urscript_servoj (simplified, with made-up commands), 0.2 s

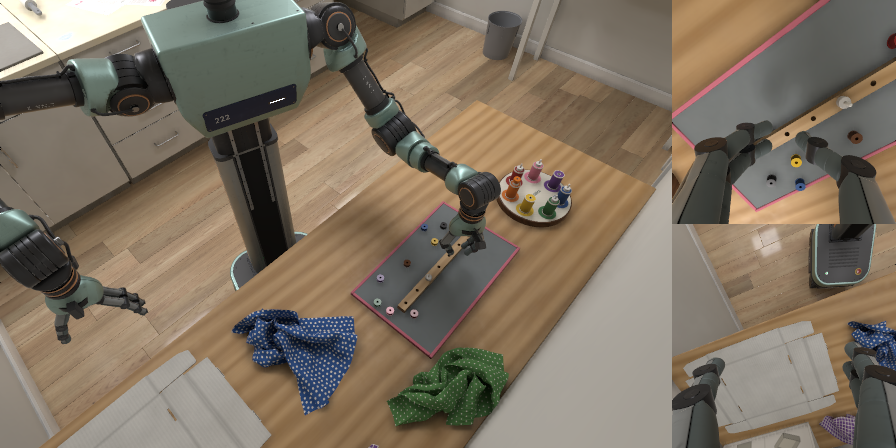R joints -19 110 112 -78 65 112, 415 -456 271, 0 0 -100, 0 100 0, 126, tips 0 -75 146, 12 74 147, -12 74 147. L joints 23 20 82 19 -105 71, 529 375 92, 0 0 -100, -28 -96 0, 24, tips 0 21 146, 12 -20 147, -12 -20 147. Torso joints 808. Base. Camera 964 -183 1056, -55 25 -80, 45 89 -3
right: servoj([-0.3263, 1.9274, 1.9476, -1.3601, 1.1376, 1.9600])
right: rq_move(0)
right: set_thumb([0.000, -0.075, 0.146])
right: set_index([0.012, 0.074, 0.147])
right: set_middle([-0.012, 0.074, 0.147])
left: servoj([0.3998, 0.3552, 1.4290, 0.3370, -1.8319, 1.2358])
left: rq_move(206)
left: set_thumb([0.000, 0.021, 0.146])
left: set_index([0.012, -0.020, 0.147])
left: set_middle([-0.012, -0.020, 0.147])
set_torso([0.808])
set_base([0.000, 0.000, 0.0000])

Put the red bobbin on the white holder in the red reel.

right: servoj([-0.3249, 1.9254, 1.9478, -1.3609, 1.1390, 1.9598])
left: servoj([0.4556, 0.2037, 1.3671, 0.1863, -1.8238, 1.3039])
left: rq_move(205)
left: set_index([0.012, -0.021, 0.147])
set_base([0.000, 0.000, -0.0002])
